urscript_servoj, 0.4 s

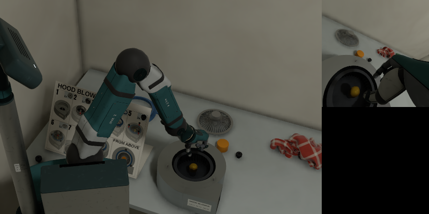R joints 69 23 136 -16 0, 234 -409 183, 0 0 -100, 37 -93 0, 25, tips 16 19 125, 15 75 125, 6 44 74. Torso joints 727. Base. Camera -961 -40 1569, 72 -13 -68, -15 -99 4
servoj([1.2009, 0.4000, 2.3694, -0.2750, -0.0079])
rq_move(188)
set_thumb([0.016, 0.019, 0.125])
set_index([0.015, 0.075, 0.125])
set_middle([0.006, 0.044, 0.074])
set_torso([0.727])
set_base([0.000, 0.000, 0.0000])

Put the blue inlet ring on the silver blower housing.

servoj([1.1971, 0.4002, 2.3692, -0.2751, -0.0047])
rq_move(158)
set_thumb([0.015, 0.008, 0.126])
set_index([0.014, 0.087, 0.126])
set_base([0.000, 0.000, 0.0004])
